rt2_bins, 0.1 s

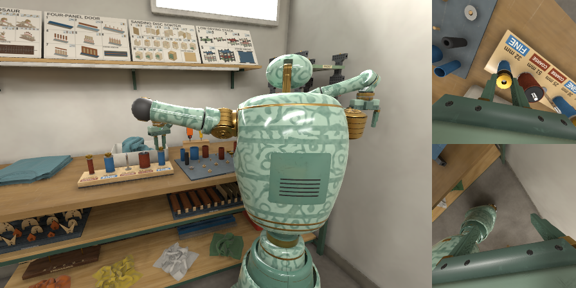R 319 -418 267, 0 0 -100, 0 -100 0, 110. L 336 596 136, 0 0 -100, -72 70 0, 30. Base. Camera -737 209 445, 96 7 -26, 7 -100 -1

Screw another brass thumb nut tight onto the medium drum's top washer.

0 128 128 128 128 128 128 0 128 128 128 128 128 129 163 128 128 128
